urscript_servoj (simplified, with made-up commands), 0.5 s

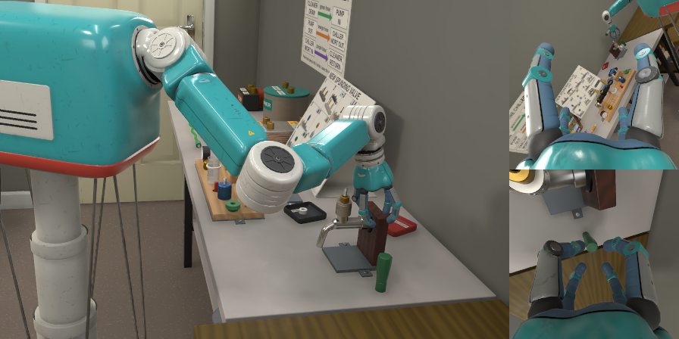R joints -40 48 46 112 -128 91 -84, 133 -691 1051, 9 -25 -96, -48 -86 18, 39, tips 0 -26 123, 26 0 123, 0 26 123, -27 0 123. L joints 35 34 0 92 -57 90 -147, 438 186 1301, -18 -98 -7, -98 18 -4, 126, tips 0 73 123, 73 0 123, 0 -73 123, -73 0 123. Torso joints 640. Base. Camera -998 -710 1561, 90 24 -36, 27 -96 5
right: servoj([-0.7031, 0.8307, 0.8034, 1.9480, -2.2374, 1.5836, -1.4692])
right: rq_move(177)
right: set_thumb([0.000, -0.026, 0.123])
right: set_index([0.026, 0.000, 0.123])
right: set_middle([0.000, 0.026, 0.123])
right: set_ring([-0.027, 0.000, 0.123])
left: servoj([0.6151, 0.5853, 0.0075, 1.5988, -0.9964, 1.5770, -2.5711])
left: rq_move(0)
left: set_thumb([0.000, 0.073, 0.123])
left: set_index([0.073, 0.000, 0.123])
left: set_middle([0.000, -0.073, 0.123])
left: set_ring([-0.073, 0.000, 0.123])
set_torso([0.640])
set_base([0.000, 0.000, 0.0000])

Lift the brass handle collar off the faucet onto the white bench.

right: servoj([-0.6441, 0.8561, 0.8016, 2.1391, -2.2867, 1.7243, -0.9943])
right: set_thumb([0.000, -0.025, 0.123])
right: set_index([0.027, 0.000, 0.123])
right: set_ring([-0.026, 0.000, 0.123])
set_base([0.000, 0.000, 0.0003])
